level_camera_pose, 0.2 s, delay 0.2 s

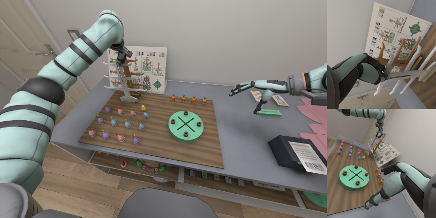R 288 285 286, -33 94 -1, -63 -21 75, 81, tips 13 -10 103, 20 89 104, 6 90 105. L -225 250 539, -46 89 4, -18 -5 -98, 1, tips 13 -33 104, 20 -46 105, 5 -46 105. Base. Head 10 41. Camera 517, -2 74 67, 100 2 0
R572571321467594499437479575081t500500500i500500500m500500500 L444563385454589504482495402001t500500500i500500500m500500500 B500500500 E500500

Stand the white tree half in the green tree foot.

Rm499500500 L444562385454589504482495402000t502485494i498508497m500507497
